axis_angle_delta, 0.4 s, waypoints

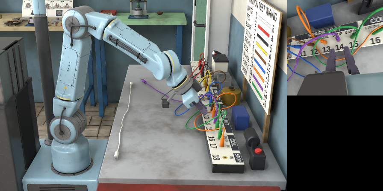R 549 -143 79, 65 -1 -76, -1 -100 1, 21. Base. Camera 412 -1302 597, -5 92 -38, 100 4 -1

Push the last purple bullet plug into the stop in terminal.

position: -5.2 2.0 6.0; rotation: 0.47 0.76 -0.45 14.1
base: 0.0 0.0 0.0
